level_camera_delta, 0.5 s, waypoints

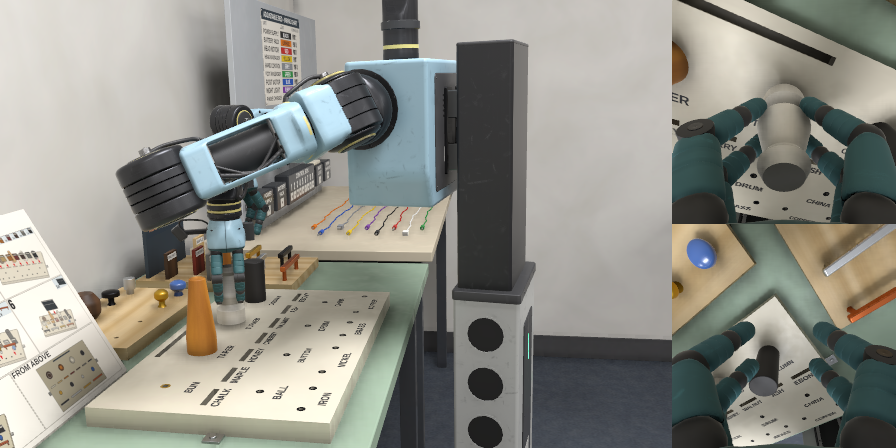R -210 285 1417, 0 100 0, 74 0 67, 47, tips 19 -31 131, 19 32 131, -19 31 131, -19 -31 131. L -201 352 1199, 0 100 0, -15 0 99, 26, tips 20 20 131, 19 -22 130, -19 -22 131, -19 22 131. Base. Camera 1238, -1 19 98, 100 4 0

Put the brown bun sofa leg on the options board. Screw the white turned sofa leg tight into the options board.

R500500500500500500501t500500500i500501500m500501500r500499500 L501477500500500500531t499516500i500486500m500485500r500514500 B500500500
